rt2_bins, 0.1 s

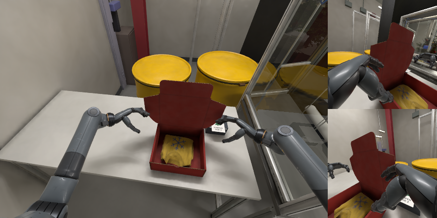R 563 -217 205, -1 79 -61, 92 24 30, 78, tips 17 0 124, 28 95 124, 6 94 124, -17 94 121. L 570 173 202, -6 -79 -61, -91 29 -29, 79, tips 17 -1 124, 28 -99 126, 6 -94 125, -17 -94 121. Base. Head 7 46. Camera 131 9 769, 69 8 -72, 12 -99 0

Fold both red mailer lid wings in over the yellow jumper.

0 129 127 130 137 132 118 60 128 127 128 128 128 128 128 128 128 128 127 128 129 129 130 120 133 139 51 128 126 128 128 127 129 128 128 128 128 128 128 128 128 128 128 128
